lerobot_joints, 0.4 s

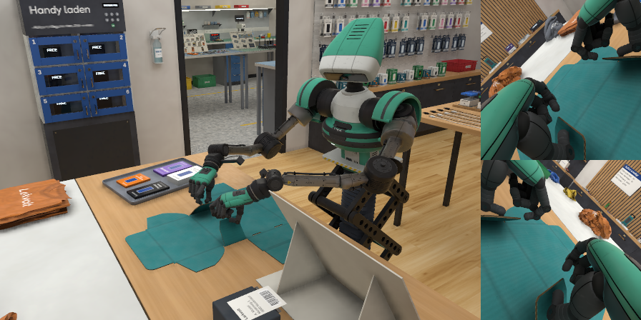R joints 54 12 -27 69 41 -51 -15, 713 -72 58, 28 18 -94, 80 50 33, 17, tips 16 24 107, 17 70 108, 6 43 72, -10 40 64, -21 39 57. L joints 71 27 -63 67 62 -36 1, 715 68 58, 27 -19 -94, -79 51 -33, 17, tips 16 -25 107, 17 -69 108, 6 -44 72, -10 -40 63, -21 -39 57. Torso joints 225. Base. Camera 1305 1066 706, -52 -78 -35, -83 56 -2
{"right_j1.pos": 53.9, "right_j2.pos": 12.2, "right_j3.pos": -26.6, "right_j4.pos": 69.0, "right_j5.pos": 40.9, "right_j6.pos": -51.4, "right_j7.pos": -14.7, "right_grip.pos": 18, "right_thumb_x.pos": 16.1, "right_thumb_y.pos": 24.4, "right_thumb_z.pos": 106.7, "right_index_x.pos": 16.9, "right_index_y.pos": 69.8, "right_index_z.pos": 107.6, "right_middle_x.pos": 6.1, "right_middle_y.pos": 43.3, "right_middle_z.pos": 72.0, "right_ring_x.pos": -9.8, "right_ring_y.pos": 39.7, "right_ring_z.pos": 63.6, "right_little_x.pos": -21.3, "right_little_y.pos": 39.3, "right_little_z.pos": 57.2, "left_j1.pos": 70.6, "left_j2.pos": 27.1, "left_j3.pos": -62.6, "left_j4.pos": 67.5, "left_j5.pos": 61.7, "left_j6.pos": -36.0, "left_j7.pos": 1.1, "left_grip.pos": 18, "left_thumb_x.pos": 15.8, "left_thumb_y.pos": -24.7, "left_thumb_z.pos": 106.7, "left_index_x.pos": 16.9, "left_index_y.pos": -69.4, "left_index_z.pos": 107.9, "left_middle_x.pos": 6.5, "left_middle_y.pos": -43.5, "left_middle_z.pos": 71.8, "left_ring_x.pos": -9.6, "left_ring_y.pos": -39.8, "left_ring_z.pos": 63.4, "left_little_x.pos": -21.1, "left_little_y.pos": -39.3, "left_little_z.pos": 57.1, "t1.pos": 225.0, "forward.pos": 0.0, "left.pos": 0.0, "turn_left.pos": 0.0}

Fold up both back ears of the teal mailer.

{"right_j1.pos": 53.4, "right_j2.pos": 12.3, "right_j3.pos": -32.5, "right_j4.pos": 65.4, "right_j5.pos": 42.1, "right_j6.pos": -43.6, "right_j7.pos": -12.8, "right_grip.pos": 32, "right_thumb_x.pos": 16.0, "right_thumb_y.pos": 12.6, "right_thumb_z.pos": 105.4, "right_index_x.pos": 15.8, "right_index_y.pos": 76.5, "right_index_z.pos": 107.3, "right_middle_x.pos": 6.1, "right_middle_y.pos": 43.6, "right_middle_z.pos": 74.1, "right_ring_x.pos": -9.8, "right_ring_y.pos": 40.0, "right_ring_z.pos": 66.4, "right_little_x.pos": -21.3, "right_little_y.pos": 39.3, "right_little_z.pos": 59.9, "left_j1.pos": 68.0, "left_j2.pos": 23.6, "left_j3.pos": -63.8, "left_j4.pos": 63.8, "left_j5.pos": 58.3, "left_j6.pos": -31.0, "left_j7.pos": 2.0, "left_grip.pos": 32, "left_thumb_x.pos": 16.8, "left_thumb_y.pos": -12.7, "left_thumb_z.pos": 105.2, "left_index_x.pos": 15.7, "left_index_y.pos": -75.7, "left_index_z.pos": 107.6, "left_middle_x.pos": 6.4, "left_middle_y.pos": -43.7, "left_middle_z.pos": 73.9, "left_ring_x.pos": -9.6, "left_ring_y.pos": -39.9, "left_ring_z.pos": 66.0, "left_little_x.pos": -21.2, "left_little_y.pos": -39.2, "left_little_z.pos": 59.8, "t1.pos": 223.6, "forward.pos": 0.0, "left.pos": 0.1, "turn_left.pos": 0.0}
